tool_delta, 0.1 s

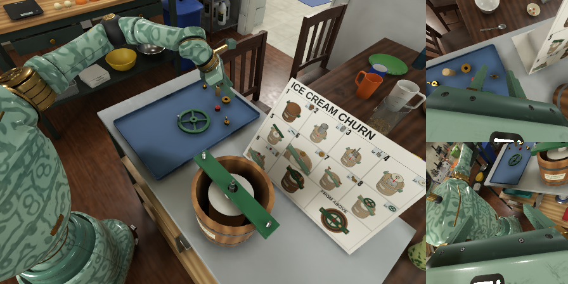R -250 339 29, -6 55 83, 91 37 -18, 110. L 77 517 634, 58 81 9, 9 4 -99, 43. Base. Camera 686, 3 78 62, 100 -4 0

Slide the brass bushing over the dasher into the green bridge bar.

R500500500 L492446525508503486500 B500500500
